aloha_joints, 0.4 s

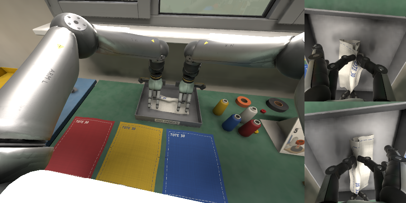R joints 110 11 -123 75 -67 26 -25, 617 -92 870, -1 0 -100, -100 0 1, 0, tips 0 -7 144, 23 78 145, 0 11 145, -23 77 145. L joints 111 7 -126 74 -64 28 -23, 619 75 868, 0 1 -100, 100 1 0, 0, tips 0 12 144, 23 -86 142, 0 -6 144, -23 -78 145. Torso joints 647. Base. Camera 134 13 1372, 65 11 -75, 16 -99 0
[1.929, 0.127, -2.191, 1.291, -1.117, 0.489, -0.400, 0.00, 0.000, 0.012, 0.144, 0.023, -0.086, 0.142, 0.000, -0.006, 0.144, -0.023, -0.078, 0.145, 1.915, 0.187, -2.147, 1.313, -1.161, 0.452, -0.445, 0.00, 0.000, -0.007, 0.144, 0.023, 0.078, 0.145, 0.000, 0.011, 0.145, -0.023, 0.077, 0.145, 0.647, 0.000, 0.000, 0.000]

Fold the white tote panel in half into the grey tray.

[1.877, 0.076, -2.231, 1.163, -1.095, 0.515, -0.454, 0.00, 0.000, -0.008, 0.134, 0.023, -0.088, 0.140, 0.000, 0.022, 0.126, -0.023, -0.078, 0.146, 1.864, 0.133, -2.186, 1.182, -1.137, 0.478, -0.502, 0.00, 0.000, 0.013, 0.132, 0.023, 0.078, 0.145, 0.000, -0.019, 0.128, -0.023, 0.078, 0.145, 0.647, 0.000, 0.000, 0.000]
